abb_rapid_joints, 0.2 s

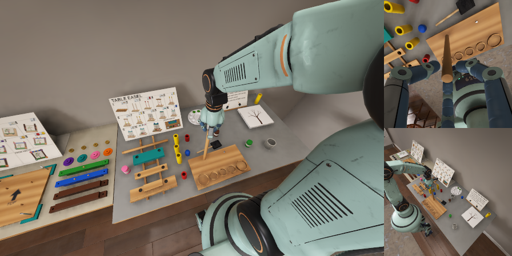R joints -3 -2 127 -1 51 147, 335 15 1100, 0 -1 -100, -80 -60 1, 30, tips 0 -23 147, 19 11 146, -20 11 147. Torso joints 318. Base. Head -17 53. Camera 40 188 1562, 58 -18 -79, -30 -96 0
MoveAbsJ [-3.0,-2.2,126.8,-1.1,51.4,147.1], vmax, fine, tool0;
g_MoveTo 29.6;
Set_thumb [0.0,-22.9,146.6];
Set_index [19.5,11.2,146.3];
Set_middle [-20.1,11.3,146.6];
Set_torso [318.1];
Set_base [0.0,0.0,0.0];
Set_head [-17.2,52.6];

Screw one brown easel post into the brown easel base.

MoveAbsJ [-3.0,-2.1,126.7,-1.1,51.6,118.2], vmax, fine, tool0;
g_MoveTo 29.9;
Set_thumb [0.0,-23.0,146.6];
Set_index [19.3,11.6,146.2];
Set_middle [-20.7,10.7,146.7];
Set_base [-0.1,-0.1,0.0];
Set_head [-17.1,52.6];
